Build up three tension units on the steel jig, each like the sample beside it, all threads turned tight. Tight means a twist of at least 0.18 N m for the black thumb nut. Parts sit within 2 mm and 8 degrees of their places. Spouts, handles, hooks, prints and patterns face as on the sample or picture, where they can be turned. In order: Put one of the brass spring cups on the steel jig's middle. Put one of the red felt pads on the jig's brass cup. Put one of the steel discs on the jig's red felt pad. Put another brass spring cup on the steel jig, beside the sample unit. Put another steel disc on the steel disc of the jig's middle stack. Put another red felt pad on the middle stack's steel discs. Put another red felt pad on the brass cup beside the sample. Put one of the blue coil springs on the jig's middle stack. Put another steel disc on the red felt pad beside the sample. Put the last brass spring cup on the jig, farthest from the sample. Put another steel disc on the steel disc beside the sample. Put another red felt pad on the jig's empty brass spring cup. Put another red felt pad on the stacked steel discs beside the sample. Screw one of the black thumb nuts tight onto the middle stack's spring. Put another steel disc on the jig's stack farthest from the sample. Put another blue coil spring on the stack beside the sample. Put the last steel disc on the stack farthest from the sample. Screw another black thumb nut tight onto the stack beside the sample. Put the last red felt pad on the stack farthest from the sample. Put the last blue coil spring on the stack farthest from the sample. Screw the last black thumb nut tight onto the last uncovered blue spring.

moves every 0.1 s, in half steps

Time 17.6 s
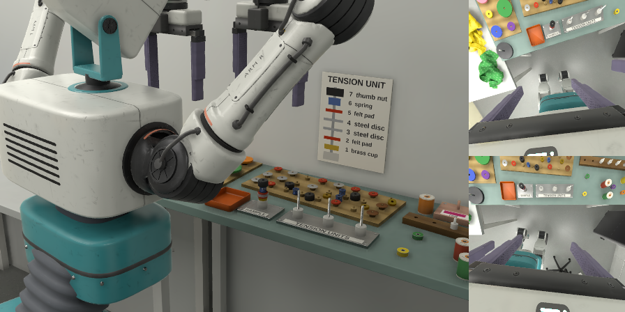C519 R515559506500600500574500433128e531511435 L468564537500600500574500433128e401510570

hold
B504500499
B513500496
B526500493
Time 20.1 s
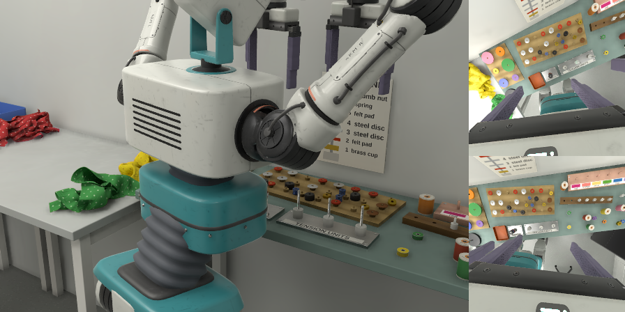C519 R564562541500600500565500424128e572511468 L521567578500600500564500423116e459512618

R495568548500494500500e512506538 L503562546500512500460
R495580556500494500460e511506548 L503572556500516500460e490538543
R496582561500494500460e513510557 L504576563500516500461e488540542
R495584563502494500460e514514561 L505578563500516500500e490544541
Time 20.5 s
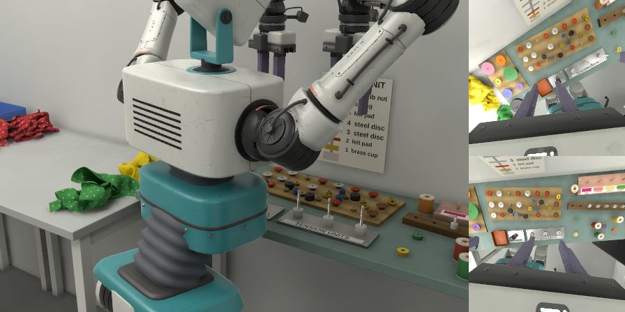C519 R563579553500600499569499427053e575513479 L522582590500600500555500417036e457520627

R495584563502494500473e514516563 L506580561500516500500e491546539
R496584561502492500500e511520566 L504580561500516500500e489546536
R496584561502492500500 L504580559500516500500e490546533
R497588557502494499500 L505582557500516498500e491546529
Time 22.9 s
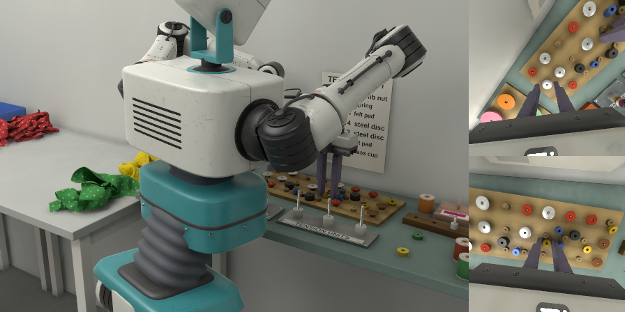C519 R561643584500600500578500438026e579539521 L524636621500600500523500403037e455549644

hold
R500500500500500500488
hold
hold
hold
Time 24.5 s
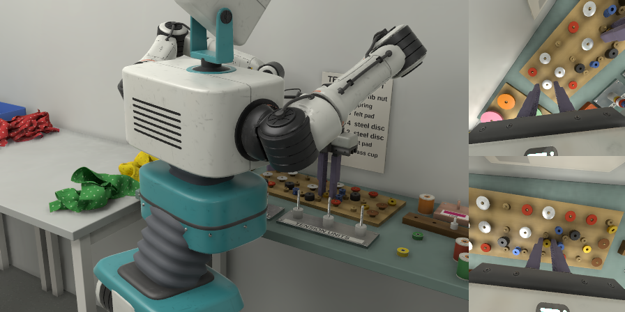C519 R561642584500600500578500438021e579538521 L524636621500600500523500403037e455549644

R498452483500494500500
R496438466500490500500e500456459
R493438443500486500500
R489446425498484500500
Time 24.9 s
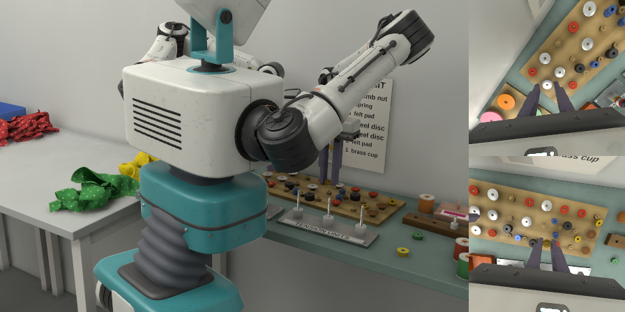C519 R560630577500600501582500443021e580530512 L524636621500600500523500403037e455549644

R488456413498482500500
R489466409498482501500
R488478411498482501500
R489486417498484500500e507486430
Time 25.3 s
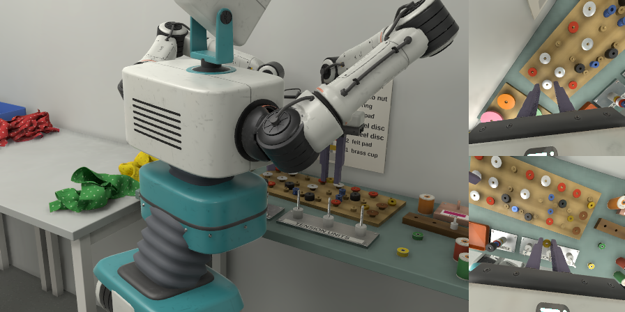C519 R557622558500600501589500455021e583524494 L524636621500600500523500403037e455549644

R491492434498488500500e501488443
R495496453498492501500
R496500472498496501500
R497502485
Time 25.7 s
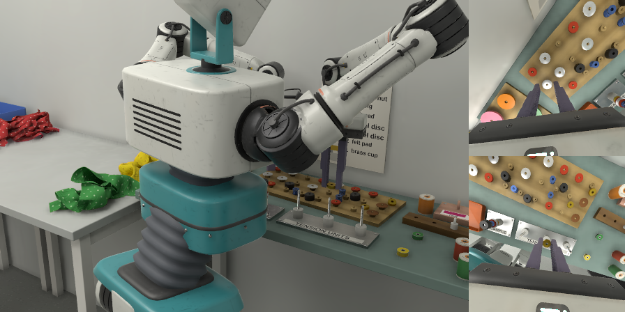C519 R556621547500600500592500461021e584523484 L524636621500600500523500403037e455549644

R499502494500498500500
R501502496
hold
hold
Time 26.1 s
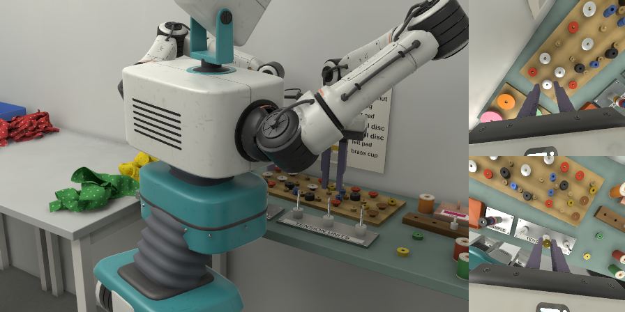C519 R556621546500600500592500462021e584524483 L524636621500600500523500403037e455549644

hold
R497508495
R494514490
R494516490
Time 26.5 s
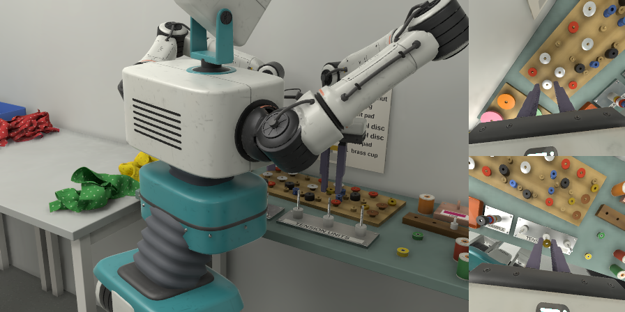C519 R555623544500600500592500462021e584524483 L524636621500600500523500403037e455549644

R495516495
R499516498
R500516498
R500522500
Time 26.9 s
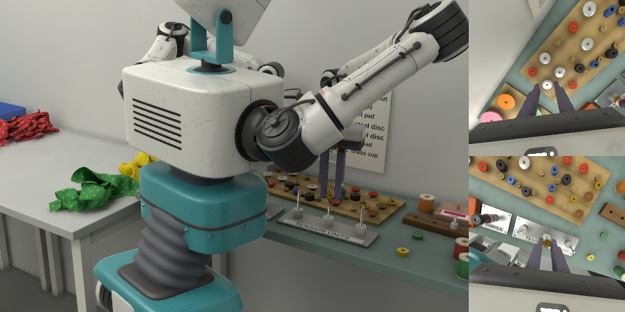C519 R555627544500600500592500462021e585525484 L524636621500600500523500403037e455549644

R500528500e500502518
R500536500
R500542500
R500538500
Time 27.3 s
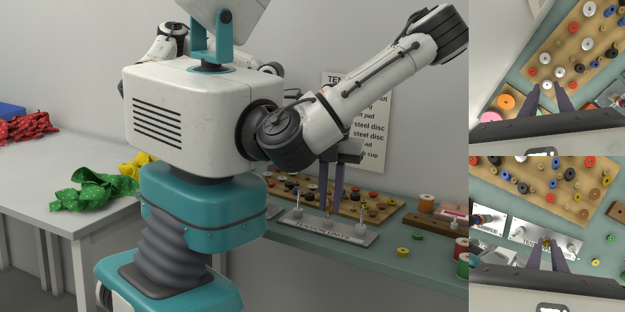C519 R555635544500600500592500462021e586527488 L524636621500600500523500403037e455549644

R500528500500500500512e511520513
R500516500e509516506
Re504506501
hold
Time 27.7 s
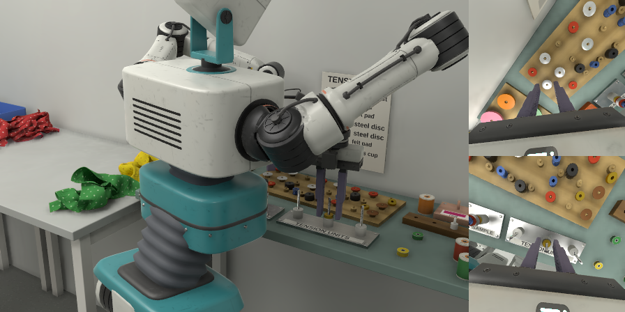C519 R555638544500600500592500462033e588530490 L524636621500600500523500403037e455549644

hold
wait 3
R500496500
R500484500
R500472500
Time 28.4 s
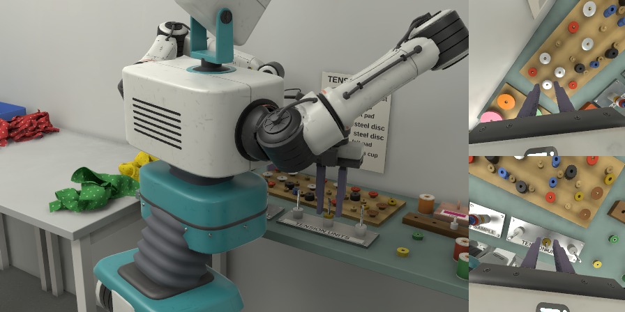C519 R555636544500600500592500462033e588529489 L524636621500600500523500403037e455549644

R500456500
R501444502
R506454518
R512478538
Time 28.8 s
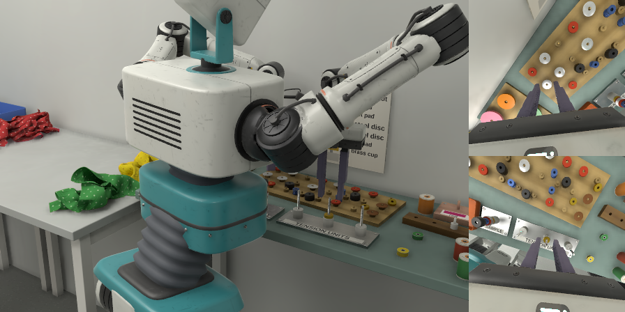C519 R556626546500600500592500462033e586526485 L524636621500600500523500403037e455549644

R520504560e494504550
R527524576
R528534579
R526536572
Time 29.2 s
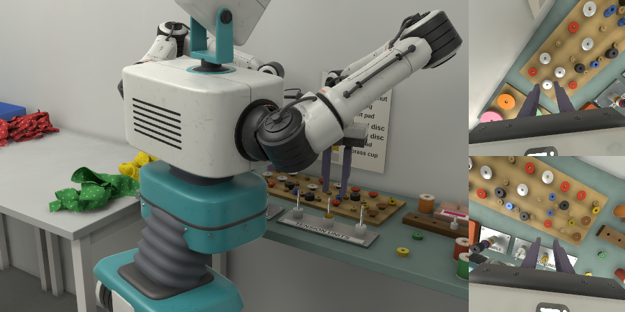C519 R561631562499600499592500462033e586530498 L524636621500600500523500403037e455549644

R521532558
R515524541
R508516525
R505510514
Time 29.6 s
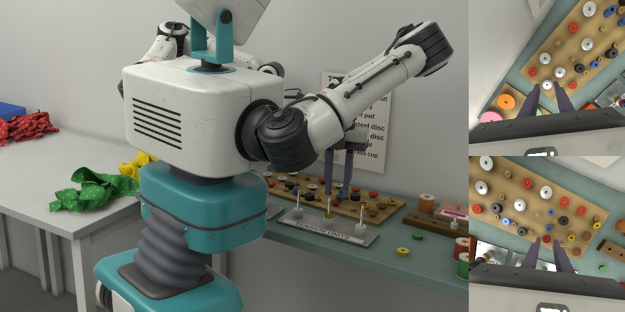C519 R564636570500600499592500462033e586535506 L524636621500600500523500403037e455549644

hold
hold
R500500500
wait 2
R500508500
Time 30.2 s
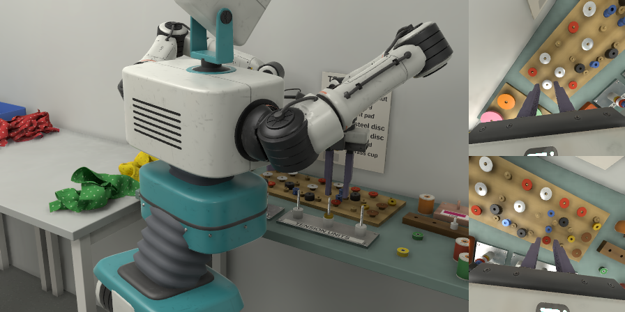C519 R564636571500600500592500462033e586536507 L524636621500600500523500403037e455549644

R500516502
R500522502e496502509
R500522500e496502509
R500516500e501504506
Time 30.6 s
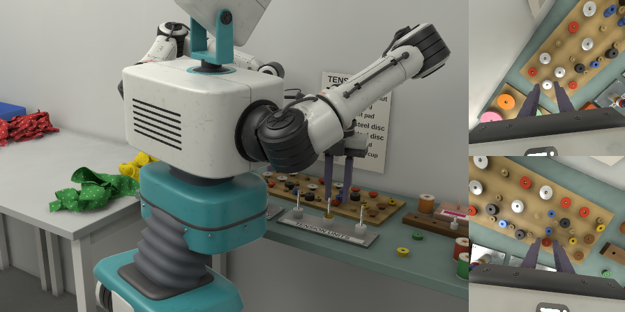C519 R564640571500600500592500462033e586537509 L524636621500600500523500403037e455549644

R498510500e501504502
R500504500e500502500
hold
hold
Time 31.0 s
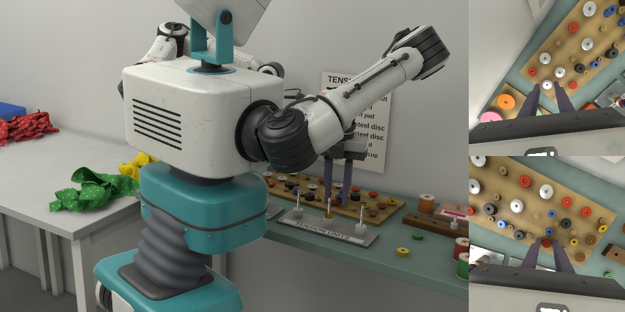C519 R564642571500600500592500462033e586538509 L524636621500600500523500403037e455549644

R500500500500500498485
R500500500
R500500500500500500500
hold
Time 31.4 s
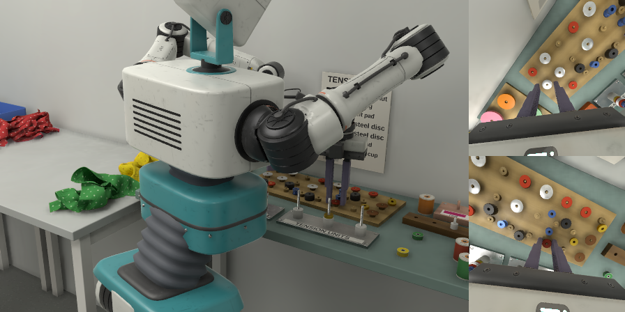C519 R564642571501600500592500462024e586537509 L524636621500600500523500403037e455549644

hold
hold
R500500500500500500492
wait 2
R500498500
R500496500
R498486500
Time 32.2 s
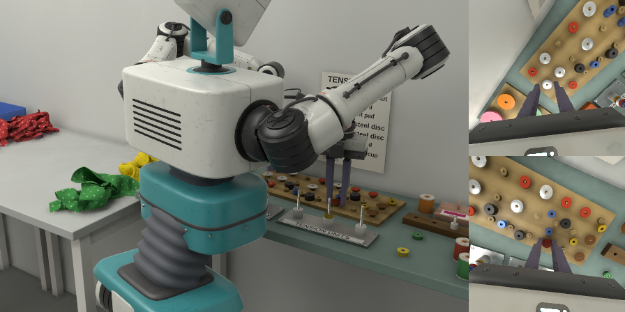C519 R564641571500600500592500462024e586537509 L524636621500600500523500403037e455549644

R499474496
R495456485
R491440471
R483438453
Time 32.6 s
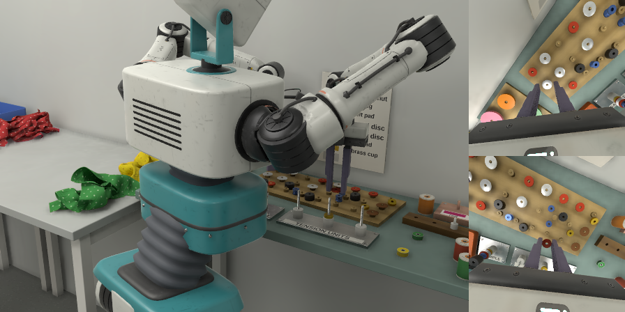C519 R563630566501600501592500462024e585532503 L524636621500600500523500403037e455549644

R478444437
R476458428e497466436
R478470431e496474439
R481484444e499486454
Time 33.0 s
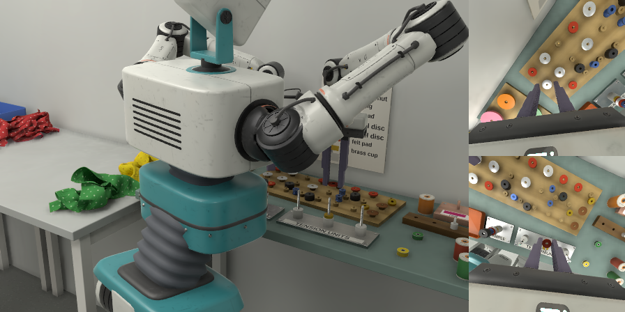C519 R558622552501600501592500462024e585525489 L524636621500600500523500403037e455549644

R486494457e499494469
R492500473
R495502486
R497502495
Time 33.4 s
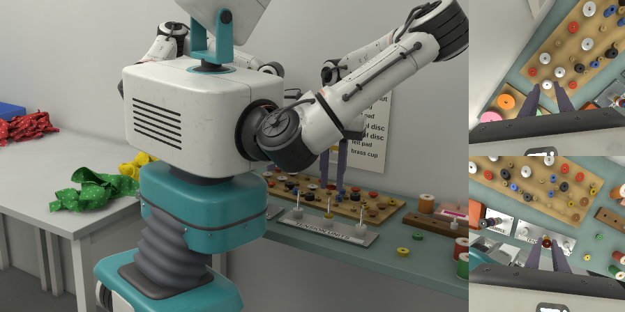C519 R556622546500600500592500462024e585525484 L524636621500600500523500403037e455549644

hold
hold
R498508491 L500508500
R495516485 L498516500
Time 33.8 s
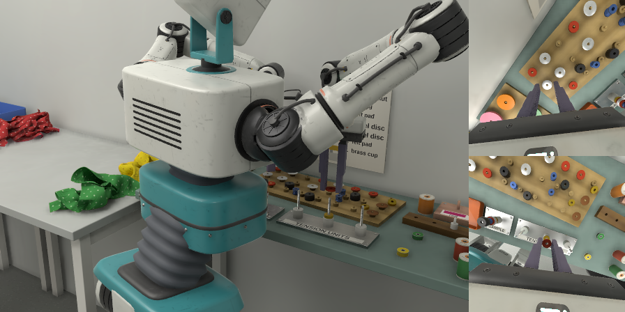C519 R555623545500600500592500462024e585525484 L524637621500600500523500403037e455549644

R496516489 L498522500
R498514493 L500522500
R499514498 L500518500
R498516500 L500510500500498500485
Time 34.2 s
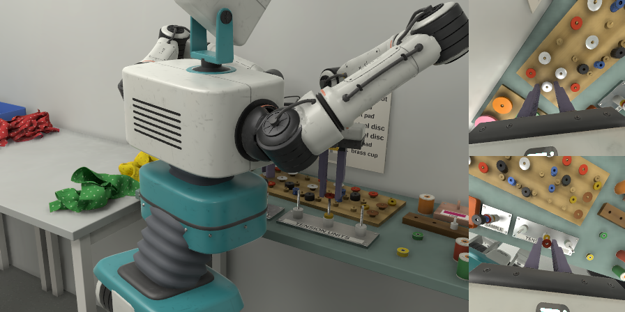C519 R555626544500600500592500462024e586526484 L524642621500600500523500403037e456551644

R500520500
R500526500
R500532500e503506515
R500536500e502508519
